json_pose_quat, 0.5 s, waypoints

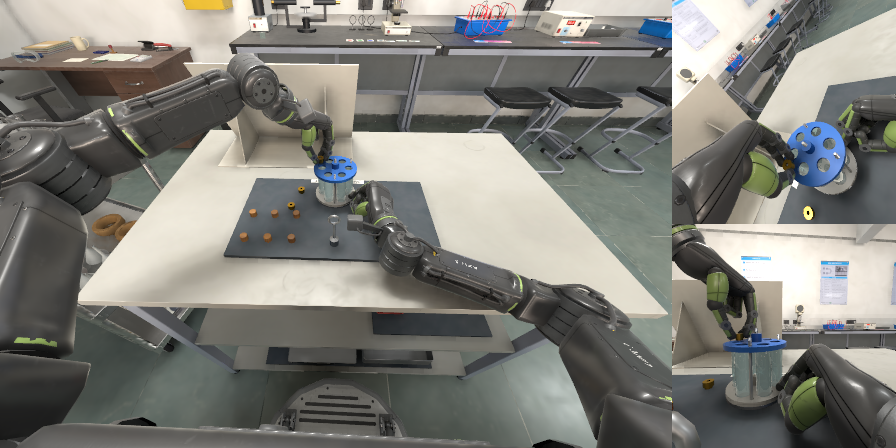R 547 -18 876, 62 54 -57, 78 -32 54, 0, tips 21 44 81, 17 51 125, 6 43 74, -10 41 66, -22 39 60. L 596 64 962, 7 -6 -100, -75 66 -9, 9, tips 14 -34 124, 24 -57 125, 6 -57 125, -10 -43 56, -22 -42 51. Base. Head 2 48. Camera 94 5 1274, 67 3 -74, 4 -100 0
{"right": {"position": [0.547, -0.018, 0.876], "rotation": [0.001, -0.666, -0.584, -0.464], "gripper": 0.000, "thumb": [0.021, 0.044, 0.081], "index": [0.017, 0.051, 0.125], "middle": [0.006, 0.043, 0.074], "ring": [-0.010, 0.041, 0.066], "little": [-0.022, 0.039, 0.060]}, "left": {"position": [0.596, 0.064, 0.962], "rotation": [0.018, -0.413, 0.910, -0.042], "gripper": 0.009, "thumb": [0.014, -0.034, 0.124], "index": [0.024, -0.057, 0.125], "middle": [0.006, -0.057, 0.125], "ring": [-0.010, -0.043, 0.056], "little": [-0.022, -0.042, 0.051]}, "base": [0.000, 0.000, 0.000], "head": [0.041, 0.838]}

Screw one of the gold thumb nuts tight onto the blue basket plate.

{"right": {"position": [0.548, -0.018, 0.870], "rotation": [0.004, -0.669, -0.584, -0.459], "thumb": [0.021, 0.045, 0.080], "index": [0.016, 0.052, 0.125], "ring": [-0.010, 0.040, 0.066], "little": [-0.022, 0.039, 0.061]}, "left": {"position": [0.597, 0.064, 0.961], "rotation": [0.018, -0.413, 0.910, -0.040], "gripper": 0.020, "thumb": [0.014, -0.029, 0.124], "index": [0.024, -0.065, 0.125], "middle": [0.006, -0.064, 0.125], "ring": [-0.010, -0.041, 0.059], "little": [-0.022, -0.040, 0.053]}}
